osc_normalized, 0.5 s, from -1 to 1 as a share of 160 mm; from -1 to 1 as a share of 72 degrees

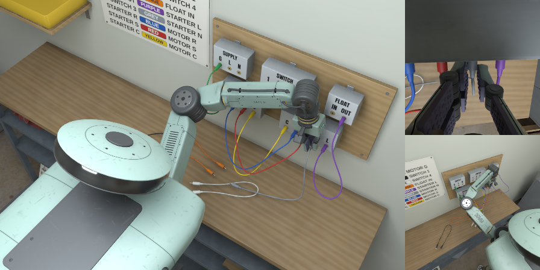R 704 -256 257, 18 -17 -97, 0 -99 17, 11. Base. Camera -238 -488 1410, 52 37 -77, 56 -83 -1

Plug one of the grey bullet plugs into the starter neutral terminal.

[-0.034, 0.002, -0.003, 0.000, 0.002, -0.001, 0.57, 0.000, 0.000, 0.000]
